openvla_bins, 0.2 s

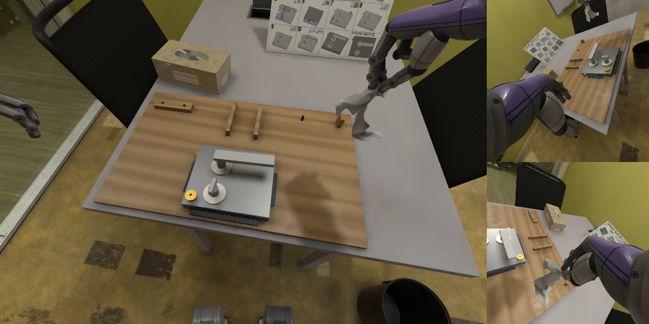R 224 -125 346, 0 53 85, -46 -75 47, 0, tips 16 45 122, 23 56 125, 5 52 123, -10 43 56. L -388 -36 352, 0 53 85, -76 55 -34, 59, tips 15 -10 125, 24 -84 125, 7 -84 125, -10 -40 66. Base. Head 0 58. Camera 1244, 0 -53 -85

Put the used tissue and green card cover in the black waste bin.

136 127 127 128 131 134 1 128 128 128 128 128 128 128 128 128 128 128 128 128 128 128 128 128 128 157 128 128 128 128 128 128 128 128 128 128 128 128 128 128 128 128 128
